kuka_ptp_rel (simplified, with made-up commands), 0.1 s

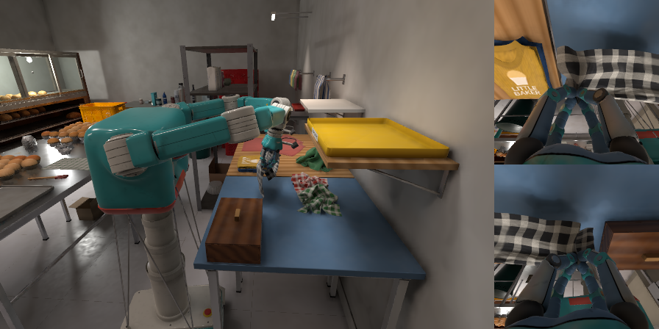R joints 105 19 -86 62 -61 89 26, 466 13 180, -22 3 -98, -80 -58 16, 1, tips 0 -6 123, 10 0 123, 0 8 123, -8 0 120. L joints 88 47 -71 75 -77 104 -7, 505 221 179, -23 4 -97, 55 -82 -16, 3, tips 0 8 123, 8 0 122, 0 -8 123, -8 0 123. Torso joints 405. Base. Camera 327 -928 567, 6 92 -38, 100 -7 -2

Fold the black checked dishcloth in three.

R: PTP_REL {A1 -0.85, A2 -0.92, A3 0.39, A4 -2.39, A5 1.35, A6 1.63, A7 -1.32}
R: GRIP(0.0)
L: PTP_REL {A1 -0.02, A2 -1.24, A3 -0.47, A4 -2.20, A5 0.83, A6 1.74, A7 -0.76}
L: GRIP(0.0)
